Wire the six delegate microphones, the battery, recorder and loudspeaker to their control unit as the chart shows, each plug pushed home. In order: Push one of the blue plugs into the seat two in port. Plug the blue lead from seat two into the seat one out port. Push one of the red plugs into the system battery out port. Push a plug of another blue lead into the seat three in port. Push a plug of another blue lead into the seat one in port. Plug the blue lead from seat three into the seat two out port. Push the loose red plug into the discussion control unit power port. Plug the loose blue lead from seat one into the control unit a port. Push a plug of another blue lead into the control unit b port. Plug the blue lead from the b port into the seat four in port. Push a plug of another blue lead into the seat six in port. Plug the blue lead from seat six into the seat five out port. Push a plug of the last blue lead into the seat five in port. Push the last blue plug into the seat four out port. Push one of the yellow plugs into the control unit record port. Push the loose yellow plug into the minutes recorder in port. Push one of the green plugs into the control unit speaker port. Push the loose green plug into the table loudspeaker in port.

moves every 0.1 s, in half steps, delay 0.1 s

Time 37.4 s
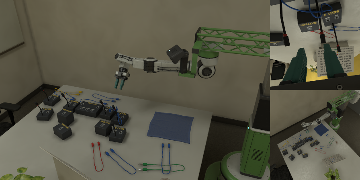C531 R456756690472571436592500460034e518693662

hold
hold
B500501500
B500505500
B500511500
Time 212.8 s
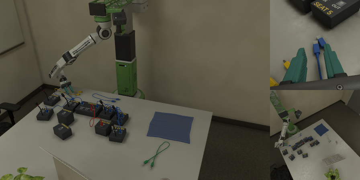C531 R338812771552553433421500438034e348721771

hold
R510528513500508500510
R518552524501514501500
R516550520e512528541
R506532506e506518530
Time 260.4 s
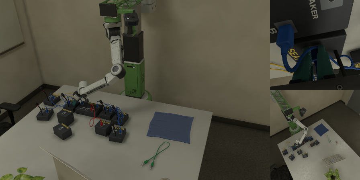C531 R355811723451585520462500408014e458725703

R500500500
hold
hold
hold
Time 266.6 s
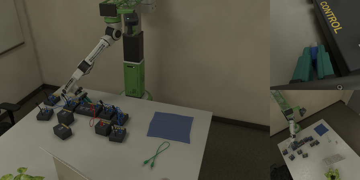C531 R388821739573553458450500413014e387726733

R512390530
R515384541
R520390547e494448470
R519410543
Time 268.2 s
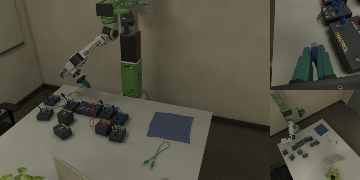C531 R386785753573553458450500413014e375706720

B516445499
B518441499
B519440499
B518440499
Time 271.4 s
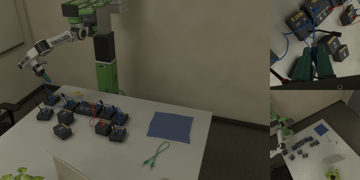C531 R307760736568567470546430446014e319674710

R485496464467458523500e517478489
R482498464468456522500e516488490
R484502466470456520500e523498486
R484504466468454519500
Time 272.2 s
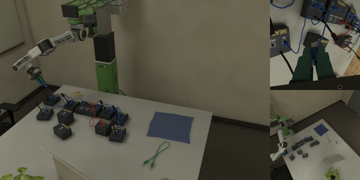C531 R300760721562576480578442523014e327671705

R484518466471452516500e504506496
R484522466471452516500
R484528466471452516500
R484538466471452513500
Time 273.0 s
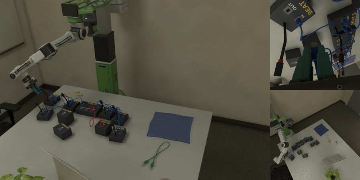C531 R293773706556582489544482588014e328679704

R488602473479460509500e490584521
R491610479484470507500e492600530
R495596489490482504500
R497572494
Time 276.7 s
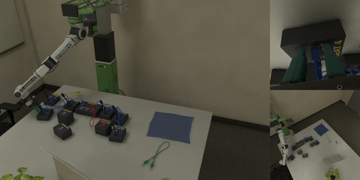C531 R290811700554584495512499599034e322711718

R474450502
R469438502e488458490
R472420502e489444483
R476406504
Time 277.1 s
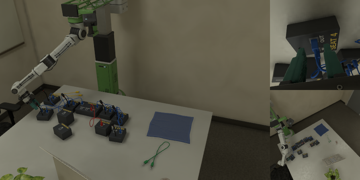C531 R285801700553584495512499599034e320705716

R487408504
R498414507503504497500
R510404516510512496500e519434471
R518392527517522495500e523424469
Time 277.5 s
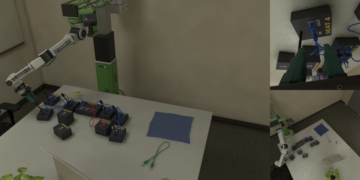C531 R282782701554584494513499599034e322693710

R529394542523532492500
R535406555531540489500
R538424563536544488500
R539442565537546487500e516470490
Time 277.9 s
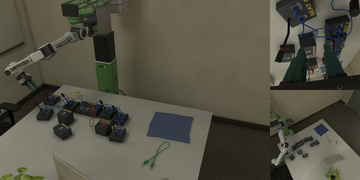C531 R287761709557582495534482592034e328678704

R539460565538546488500e510478493
R538472563538544488500
R539482565541544488500
R538486566541544488500
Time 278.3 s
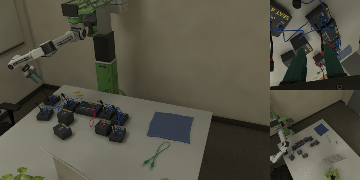C531 R295751723562578497559456568034e332673702

R539492565540542490500e496492501
R539498565541542491500
R539502565543542490500e486488505
R539508565543540490500e483502508
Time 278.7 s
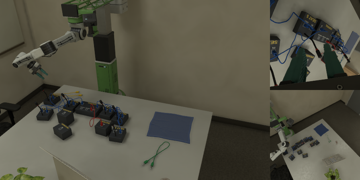C531 R304749737567574499571437530034e332673702

R537512565544538491500
R539516565544538491500
R539520565544538491500
R538524566545538493500
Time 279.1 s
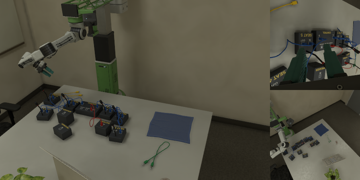C531 R312752750572569501569429487034e330678703

R538530563545538493500e491554511
R538534563545536493500e490556515
R539540565547536494500e491564520
R538546563547536494500
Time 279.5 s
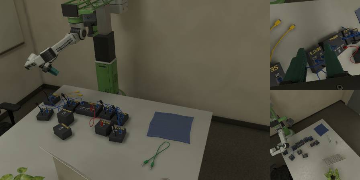C531 R320758764576564503556436446034e328690706

R538554563547534494500
R538562566548532493500
R539574565550532494500
R538584563548532496500e498580544
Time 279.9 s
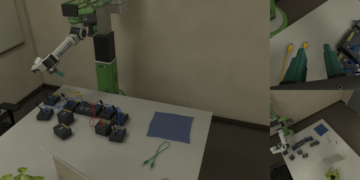C531 R328769777581559505535459416034e327706712

R535596557544528497500e497578549
R528606550540524498500e502576554
R523614539531518498500e514580556
R518612530523514498500
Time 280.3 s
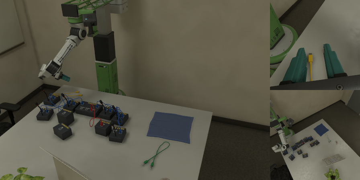C531 R336790790584554506515489402034e327723723

R512594519514508500500
R505570509507504502500
R501538501
R500512500
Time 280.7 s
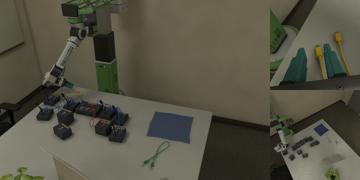C531 R339810794585552507507501400034e329735733

hold
hold
hold
R516510499499496501500
R533522497499492501500
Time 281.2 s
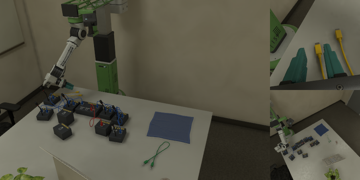C531 R339811794585553507507501400034e329736733

R541526497500490500500
R538526497500490500500
R528528495
R519526493
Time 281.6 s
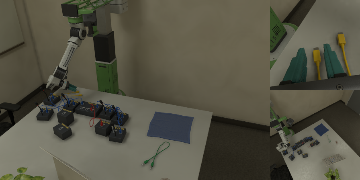C531 R345816793584553511513500401034e336738731

R510516493
R504506493
R500498489e497492491
R500494486e499488487
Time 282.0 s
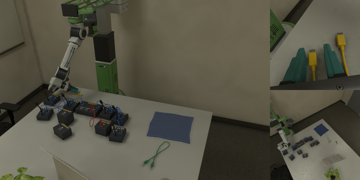C531 R349820792584553512514500401034e338740731

R503490486e503490486
R503492486e505492487
R502494484
R503496483
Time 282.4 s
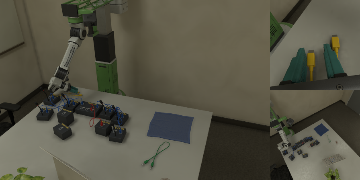C531 R349819789584553512514500401034e339738728

R503498483
R502498484
R500494492
R494490503
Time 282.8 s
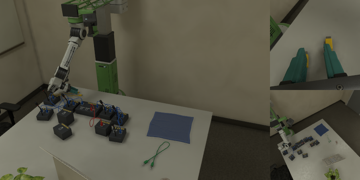C531 R350818785584553512514500401034e340736726

R468486519
R444482531
R457488524
hold
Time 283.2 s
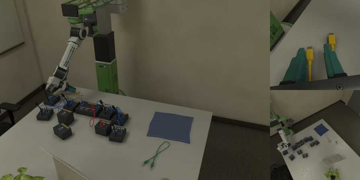C531 R343816788584553512514500401034e336736728

R500498503500498500500
R500498500
R504500502500502500500
R524508513500510500500e491504511
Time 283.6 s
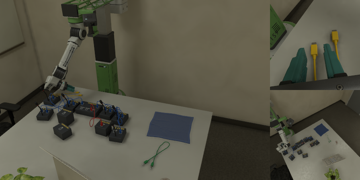C531 R342815790584553513515500401034e335737729

R542516524500516500500e488512522
R538524522500514500500
R521526513
R508516509
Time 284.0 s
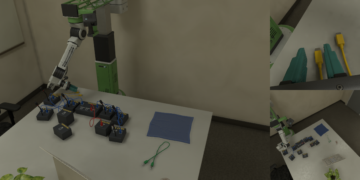C531 R347817793585553506507500400034e333739733

R503506509
R500498511
R500494514
R500492514
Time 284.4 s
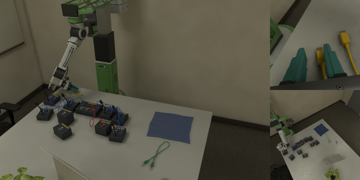C531 R349820795585553505506500400034e333740735

R500492514
R498494516
R498496518
R500498520
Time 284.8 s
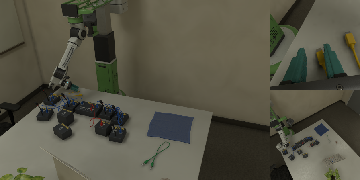C531 R349819798585553505506500400034e333741736

R500498517
R500494508
R496490496
R472484474
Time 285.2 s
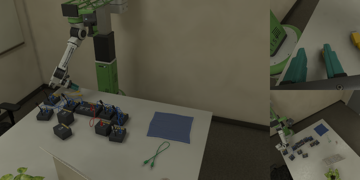C531 R349818801585553505506500400034e332742738

R452482458
R461488468
Re490490496
hold
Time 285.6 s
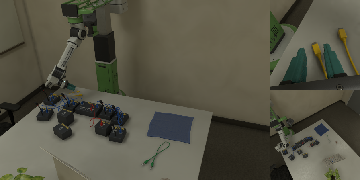C531 R341815795584553505506500400034e330738735

hold
R510506499500486500500
R518512499500472500500
R521514499500466500500
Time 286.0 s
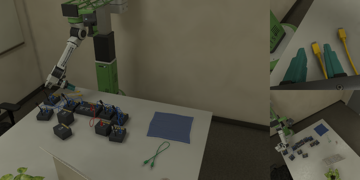C531 R342816795584553508510500400034e331738734

R518516502500468500500
R520520503500480500500
R518524505
R511522503
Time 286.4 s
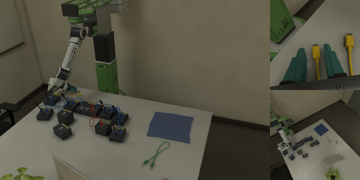C531 R346819795581553525530500404034e343740729

R504516502
R501508501
hold
hold
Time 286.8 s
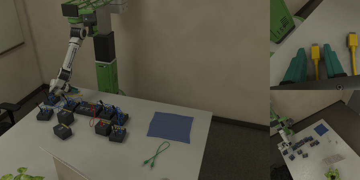C531 R348823796581553526530500405034e344742731

R500502500500500500466
hold
hold
hold
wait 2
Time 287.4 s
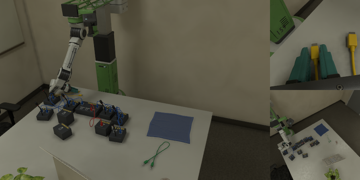C531 R348823796581553526530500405017e343742731

hold
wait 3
R501500501500500503510
R501498501500500503508
R506496503
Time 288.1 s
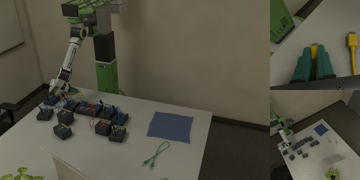C531 R348823796581553526530500405014e343742730

R511498503
R508500503
R504502502
hold
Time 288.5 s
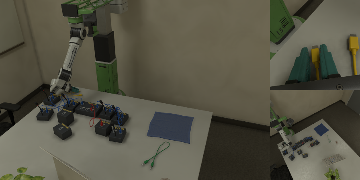C531 R349822796580554526530500405022e344742730

R500502500500500500478
hold
hold
hold
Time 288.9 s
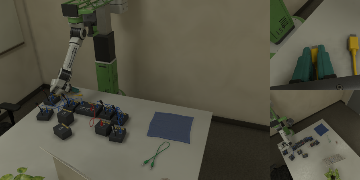C531 R350823796580554525530500405014e344742730

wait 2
R501500501500500500510
R500498500500500500508
R497496500
R494498500
hold
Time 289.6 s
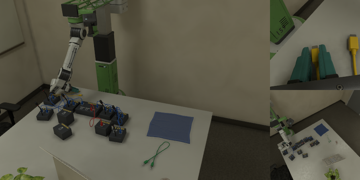C531 R349822796581554525530500405022e344742730

R499504499
hold
R500500500500500500478
Re496496498
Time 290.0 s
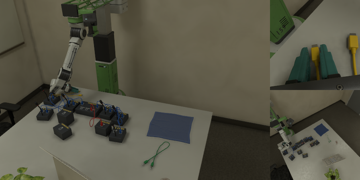C531 R349823796581553525530500405019e344742730

hold
hold
hold
hold
R500482500
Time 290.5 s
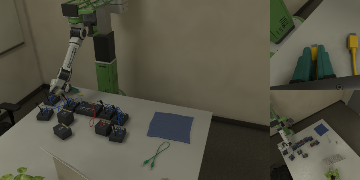C531 R349823796581553525530500405014e343742730

R500460500
R500438500
R500430500e499470467
R499438501
